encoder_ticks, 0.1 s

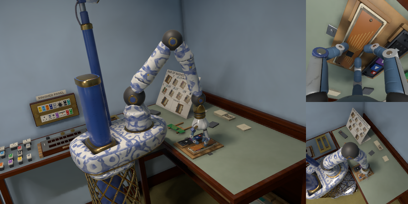R joints 38 35 4 134 -12 12 -106, 327 -184 40, 1 0 -100, 12 99 0, 36, tips 0 -29 147, 20 14 146, -20 14 146. Torso joints 584. Base. Camera -516 -1142 760, 48 81 -34, 83 -55 -13
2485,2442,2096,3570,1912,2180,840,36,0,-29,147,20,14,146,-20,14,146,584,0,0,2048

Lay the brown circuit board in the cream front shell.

2484,2444,2095,3569,1911,2177,841,21,0,-23,146,20,11,145,-19,11,145,584,0,0,2048
